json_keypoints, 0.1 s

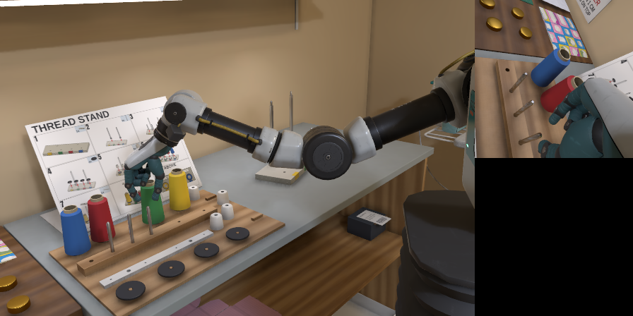R 712 -69 124, 0 0 -100, 94 34 0, 12, tips 15 28 125, 15 66 125, 7 44 75, -10 40 66, -22 39 59. Base. Camera 250 715 523, 28 -90 -34, -96 -28 -5
{"arm": {"points": [712.0, -69.1, 244.3, 697.2, -74.1, 124.3, 727.4, -63.3, 124.4], "thumb": [14.9, 27.8, 124.6], "index": [14.9, 66.1, 125.2], "middle": [6.5, 43.7, 74.6], "ring": [-10.0, 40.0, 66.4], "little": [-21.6, 38.9, 59.1]}, "base": [0.0, 0.0, 0.000]}

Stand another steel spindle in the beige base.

{"arm": {"points": [711.5, -68.8, 220.5, 696.3, -73.9, 100.5, 726.8, -63.0, 100.5], "thumb": [15.1, 27.9, 124.6], "index": [15.5, 65.7, 125.3], "middle": [6.5, 43.6, 74.4], "ring": [-10.6, 40.1, 67.0], "little": [-21.4, 38.9, 59.1]}}
